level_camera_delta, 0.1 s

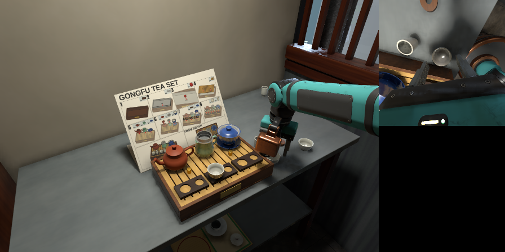R 272 561 638, -1 100 0, 85 1 -53, 67. Camera 1425, -3 57 82, 100 6 0

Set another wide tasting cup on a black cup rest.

R500526501
